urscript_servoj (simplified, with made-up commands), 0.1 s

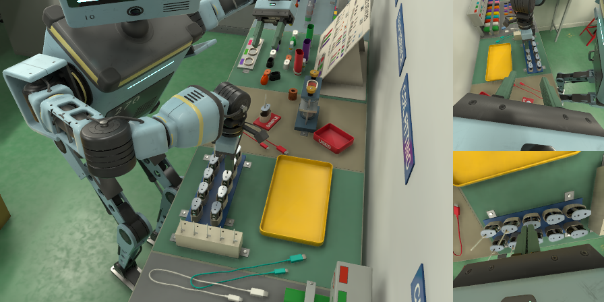R joints 135 16 -98 101 102 -84 58, 462 -17 894, -2 0 -100, 42 -91 -1, 1. L joints 153 91 -88 129 -43 69 136, 364 263 1093, 23 -76 -61, -97 -14 -20, 50. Torso joints 331. Base. Camera 991 -685 1720, -46 57 -67, 78 63 0
right: servoj([2.3482, 0.2858, -1.7057, 1.7572, 1.7770, -1.4647, 1.0118])
right: rq_move(253)
left: servoj([2.6687, 1.5889, -1.5284, 2.2482, -0.7510, 1.2058, 2.3812])
left: rq_move(139)
set_torso([0.331])
set_base([0.000, 0.000, 0.0000])

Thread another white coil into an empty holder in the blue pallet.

right: servoj([2.3398, 0.2853, -1.7107, 1.7589, 1.7672, -1.4585, 1.0138])
right: rq_move(255)
